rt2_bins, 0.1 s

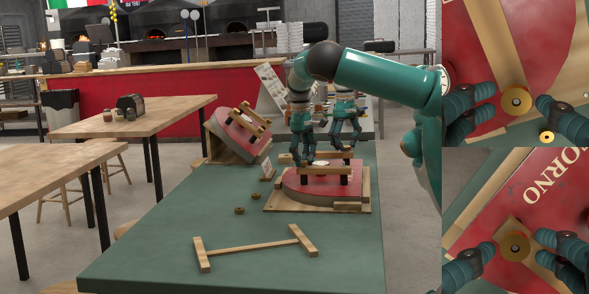R 349 -216 114, 0 0 -100, 71 71 0, 37, tips 0 -28 145, 12 26 147, -12 27 147. L 470 -33 113, 0 0 -100, 38 93 0, 37, tips 0 28 145, 12 -26 147, -12 -26 146. Base. Camera 285 1494 522, 27 -94 -22, -96 -26 -8

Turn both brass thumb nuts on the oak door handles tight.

0 128 128 127 128 129 146 179 128 128 128 128 128 128 128 128 128 128 128 126 128 128 146 179 128 128 128 128 128 128 128 128 128 128 128 128
